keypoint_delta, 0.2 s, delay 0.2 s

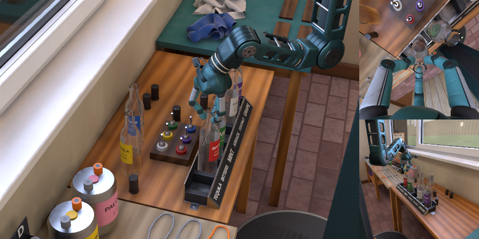R 112 957 1283, 0 100 0, 100 0 -3, 20, tips 0 -18 152, 18 10 152, -15 9 151. Base. Camera 1174, 2 60 80, 100 -3 0

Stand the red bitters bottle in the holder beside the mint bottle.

R500512500514500499484500500t501527484i468477475m530483478 B500500500
